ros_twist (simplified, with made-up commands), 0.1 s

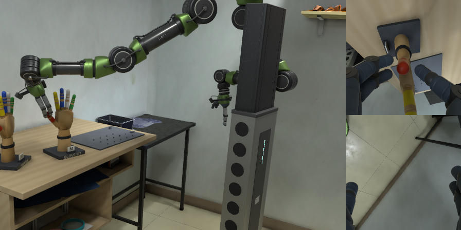R 209 -269 134, 33 -37 -87, 76 -43 48, 126, tips 0 -75 146, 12 74 147, -12 74 147. L 554 628 207, 2 -39 -92, 96 -26 13, 30, tips 0 25 145, 12 -22 147, -12 -22 146. Base. Camera -730 1457 552, 58 -78 -22, -79 -60 7

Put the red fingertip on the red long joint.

right_twist: {linear: {x: 0.000, y: 0.000, z: 0.000}, angular: {x: 0.00, y: 0.00, z: 0.00}}
right_gripper: {position: 0.126}
right_thumb: {thumb_x: 0.000, thumb_y: 0.000, thumb_z: 0.000}
right_index: {index_x: 0.000, index_y: 0.000, index_z: 0.000}
right_middle: {middle_x: 0.000, middle_y: 0.000, middle_z: 0.000}
left_twist: {linear: {x: -0.180, y: -0.008, z: 0.071}, angular: {x: 0.00, y: 0.00, z: 0.00}}
left_gripper: {position: 0.060}
left_thumb: {thumb_x: 0.000, thumb_y: -0.010, thumb_z: -0.007}
left_index: {index_x: 0.000, index_y: 0.000, index_z: 0.000}
left_middle: {middle_x: 0.000, middle_y: 0.000, middle_z: 0.000}
cmd_vel: {linear: {x: 0.000, y: 0.000}, angular: {z: 0.00}}
